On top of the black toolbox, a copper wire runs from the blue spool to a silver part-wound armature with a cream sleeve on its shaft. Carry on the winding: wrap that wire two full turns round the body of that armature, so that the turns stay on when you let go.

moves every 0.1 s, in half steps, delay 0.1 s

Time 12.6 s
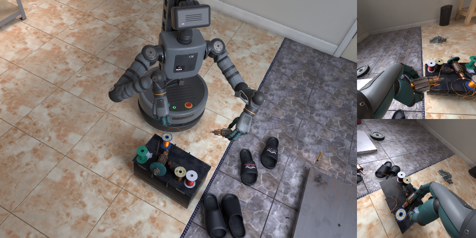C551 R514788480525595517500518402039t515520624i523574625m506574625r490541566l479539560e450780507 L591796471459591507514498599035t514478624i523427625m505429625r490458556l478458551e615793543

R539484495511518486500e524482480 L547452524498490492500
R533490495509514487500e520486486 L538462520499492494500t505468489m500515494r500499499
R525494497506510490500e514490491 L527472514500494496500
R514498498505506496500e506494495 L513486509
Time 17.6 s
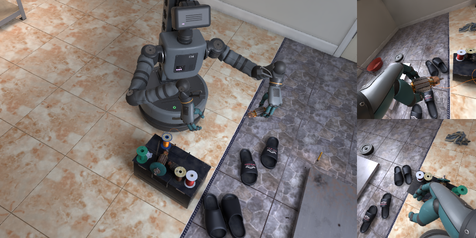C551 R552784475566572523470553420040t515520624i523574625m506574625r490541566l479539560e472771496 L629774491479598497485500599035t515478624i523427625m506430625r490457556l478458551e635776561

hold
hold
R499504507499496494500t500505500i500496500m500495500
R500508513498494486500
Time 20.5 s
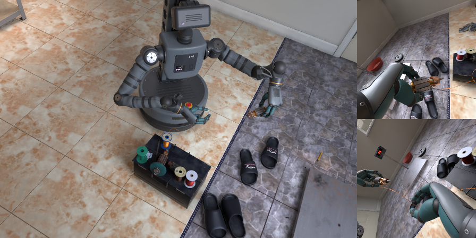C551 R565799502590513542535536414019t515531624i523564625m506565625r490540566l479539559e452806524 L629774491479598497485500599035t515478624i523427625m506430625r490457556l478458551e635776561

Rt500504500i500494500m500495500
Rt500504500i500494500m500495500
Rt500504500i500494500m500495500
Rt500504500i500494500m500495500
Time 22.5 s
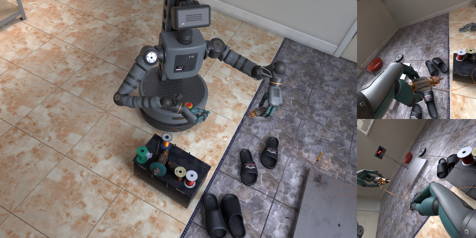C551 R565799502590513542535536414000t516545624i524549625m507546624r491540560l479540554e452806524 L629774491479598497485500599035t515478624i523427625m506430625r490457556l478458551e635776561

Rl500501498
hold
Rr499501499l500501499
Rl500501499
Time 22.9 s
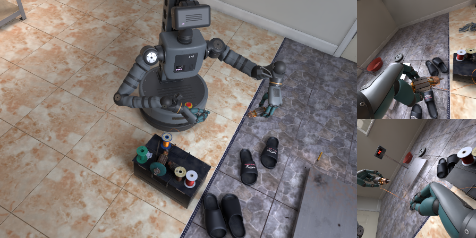C551 R565799502590513542535536414000t516545624i524549625m507546624r491541557l479540552e452806524 L629774491479598497485500599035t515478624i523427625m506430625r490457556l478458551e635776561

Rr499502499
Rl500501500
hold
hold
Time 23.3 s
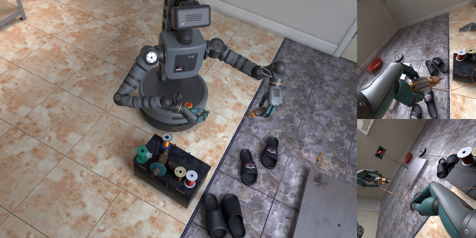C551 R565799502590513542535536414000t516545624i524549625m507546624r490542556l478541551e452806524 L629774491479598497485500599035t515478624i523427625m506430625r490457556l478458551e635776561

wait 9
Lt501468489m500513495
hold
hold
hold
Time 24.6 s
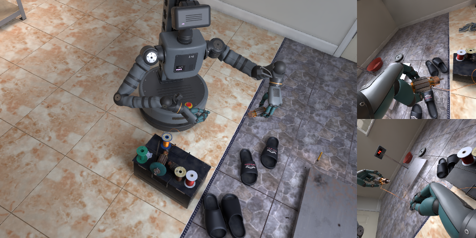C551 R565799502590513542535536414000t516545624i524549625m507546624r490543556l478542551e452806524 L629774491479598497485500599035t514478624i523428625m506429625r490457556l478458551e635776561

hold
hold
hold
hold
hold
hold
Lt504468489
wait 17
Lt505468489
hold
hold
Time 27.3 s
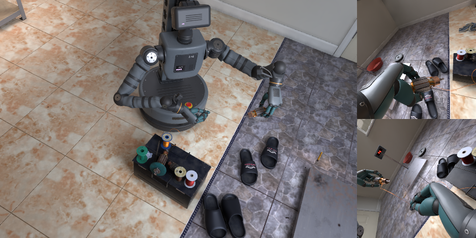C551 R565799502590513542535536414000t516545624i524549625m507546624r490543556l478542551e452806524 L629774491479598497485500599035t514478624i523428625m506429625r490457556l478458551e635776561

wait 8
Rt501521490m498492495
Rt501512494i498495497m499498497r500499502l500499501
Rt500497499i500505500m500508500r500498507l501498505
Rt499487500i500511500m500515501r500498508l500499505
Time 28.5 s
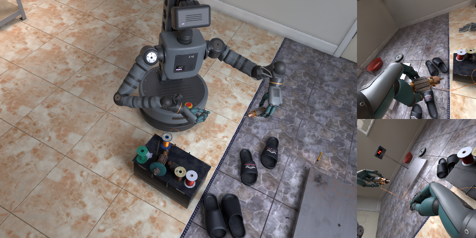C551 R565799502590513542535536414000t516545623i525550625m506547624r490542557l478541552e452806524 L629774491479598497485500599035t515478624i523427625m506429625r490457556l478458551e635776561

Rt499486501i500511500m500514501r500499506l500499504
Ri499508500m500510501r500500504
Rl500500502
Rl501500502
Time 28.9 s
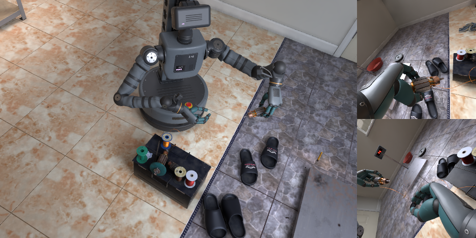C551 R565799502590513542535536414015t515532624i524562625m506562625r490540565l478540557e452806524 L629774491479598497485500599035t515478624i523427625m506429625r490457556l478458551e635776561

hold
R505500502
R508502503l500500501
hold
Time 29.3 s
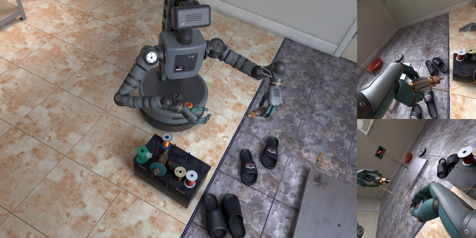C551 R565799502590513542535536414016t515531624i523563625m506562625r490540566l479540558e453806524 L629774491479598497485500599035t515478624i523427625m506429625r490457556l478458551e635776561

Rl500499501
R500498500
hold
hold
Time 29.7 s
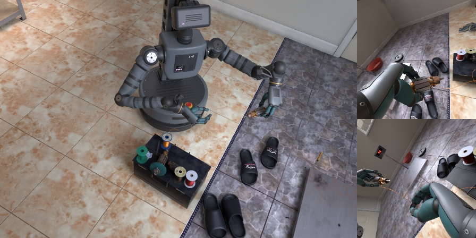C551 R566800502590513542535536414016t515531624i523563625m506562625r490540566l478539560e454807524 L629774491479598497485500599035t515478624i523427625m506429625r490457556l478458551e635776561

hold
hold
hold
hold
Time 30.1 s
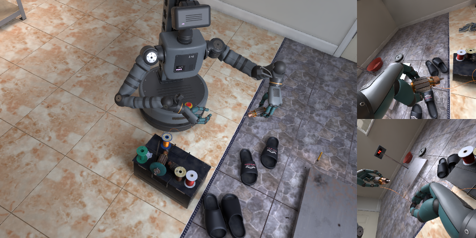C551 R566800502590513542535536414016t515531624i523563625m506562625r490540566l478539560e454807524 L629774491479598497485500599035t515478624i523427625m506429625r490457556l478458551e635776561

hold
hold
hold
hold
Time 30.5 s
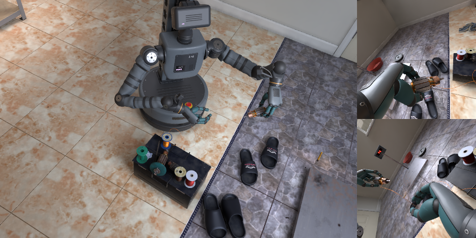C551 R566799502590513542535536414016t515531624i523563625m506562625r490540566l478539560e454807524 L629774491479598497485500599035t515478624i523427625m506429625r490457556l478458551e635776561

hold
hold
hold
hold
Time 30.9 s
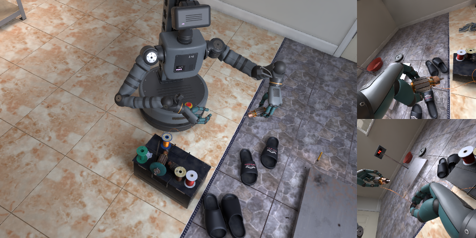C551 R566800502590513542535536414016t515531624i523563625m506562625r490540566l478539560e454807524 L629774491479598497485500599035t515478624i523427625m506429625r490457556l478458551e635776561

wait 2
R501500502t500502500i500497500m500498500
Rt500504500i500495500m500496500
Ri500495500m500496500
Rt499504500i500495500m500496500
Rt499503500i500495500m500496500
